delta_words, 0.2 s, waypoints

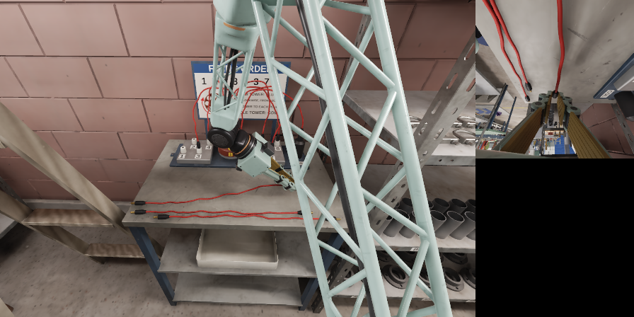R 203 538 560, 72 69 2, 8 -11 99, 15. Base. Head -12 37. Camera 612, 0 60 80, 100 0 0

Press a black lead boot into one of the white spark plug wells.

R left 8 up 10 away 9 tipaway 4 cw 4 tipleft 9 close 15 B500500500 E500500
